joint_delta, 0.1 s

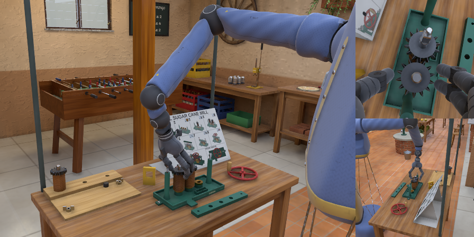R joints 102 30 -136 107 -73 2 1, 640 -341 124, -18 -38 -91, -94 34 5, 71, tips 0 -48 177, 15 46 178, -15 46 178. Torso joints 855. Base. Camera 220 802 685, 34 -90 -27, -93 -36 3

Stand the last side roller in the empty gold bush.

R503501502503497502501499t500500500i500500500m500500500 B500500500
